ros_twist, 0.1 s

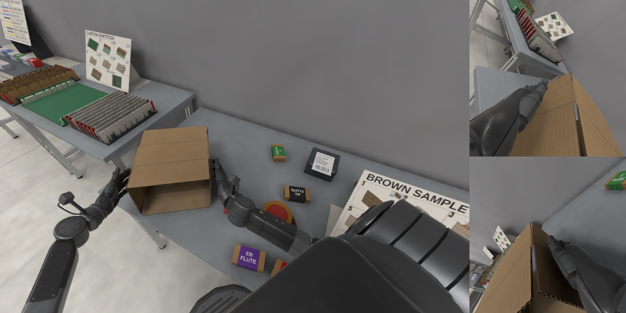R 490 -163 120, 77 62 -12, 59 -77 -23, 23, tips 55 104 74, 25 135 106, 5 148 107, -16 136 106, -36 115 94. L 581 42 119, 6 -99 -12, -97 -8 23, 23, tips 56 -104 74, 25 -135 106, 4 -148 107, -16 -136 106, -36 -114 95. Base. Head -32 46. Camera 65 -43 670, 58 -37 -73, -53 -85 1

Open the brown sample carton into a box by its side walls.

right_twist: {linear: {x: 0.017, y: 0.023, z: 0.003}, angular: {x: 0.00, y: 0.00, z: 0.00}}
right_gripper: {position: 0.023}
right_thumb: {thumb_x: 0.000, thumb_y: 0.000, thumb_z: 0.000}
right_index: {index_x: 0.000, index_y: 0.000, index_z: 0.000}
right_middle: {middle_x: 0.000, middle_y: 0.000, middle_z: 0.000}
right_ring: {ring_x: 0.000, ring_y: 0.000, ring_z: 0.000}
right_little: {little_x: 0.000, little_y: 0.000, little_z: 0.000}
left_twist: {linear: {x: -0.025, y: -0.046, z: -0.005}, angular: {x: 0.00, y: 0.00, z: 0.00}}
left_gripper: {position: 0.023}
left_thumb: {thumb_x: 0.000, thumb_y: 0.000, thumb_z: 0.000}
left_index: {index_x: 0.000, index_y: 0.000, index_z: 0.000}
left_middle: {middle_x: 0.000, middle_y: 0.000, middle_z: 0.000}
left_ring: {ring_x: 0.000, ring_y: 0.000, ring_z: 0.000}
left_little: {little_x: 0.000, little_y: 0.000, little_z: 0.000}
cmd_vel: {linear: {x: 0.000, y: 0.000}, angular: {z: 0.00}}
head: {pan: 0.00, tilt: 0.00}
